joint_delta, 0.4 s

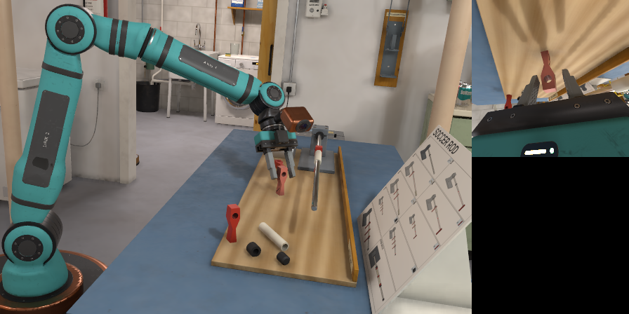R joints -25 8 104 -38 64 93, 733 177 871, 35 -45 -82, 79 62 0, 46. Camera 880 -1003 1264, -22 93 -29, 97 25 6

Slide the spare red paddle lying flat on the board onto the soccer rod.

R457500466503562526504
